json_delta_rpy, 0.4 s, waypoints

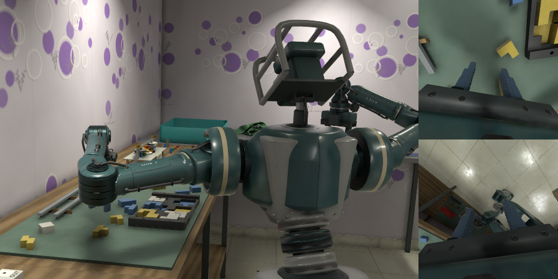R 341 -271 221, -1 0 -100, -78 -62 0, 57. L 237 526 66, 0 -1 -100, -67 -75 0, 49. Base. Camera -1118 485 499, 96 -20 -17, -20 -98 3

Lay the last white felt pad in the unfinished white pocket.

{"right": {"position": {"x": 0.1, "y": 0.0, "z": 0.2}}, "left": {"position": {"x": -32.5, "y": 132.6, "z": -9.8}, "rotation": {"roll": 0.7, "pitch": -0.1, "yaw": -23.5}}, "base": {"forward": 0.1, "left": 0.0, "turn_left": 0.0}}
